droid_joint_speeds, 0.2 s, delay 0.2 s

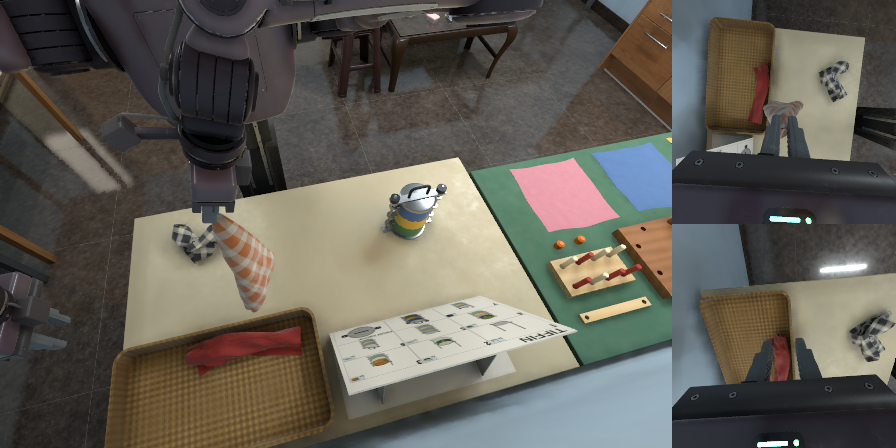R joints 122 63 -126 107 -79 11 -139, 452 -334 304, 0 0 -100, -100 0 0, 28. L joints 117 27 -88 114 -71 27 97, 381 -38 455, 0 -34 -94, -100 0 0, 8. Torso joints 846. Base. Camera 668 77 844, -49 13 -86, 24 97 1

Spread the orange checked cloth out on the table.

[0.05, 0.07, 0.02, 0.13, -0.04, -0.03, 0.06, 0.74, 0.02, 0.06, 0.05, 0.12, 0.00, 0.00, 0.08, 0.94, 0.000, -0.155, 0.045, -0.01]
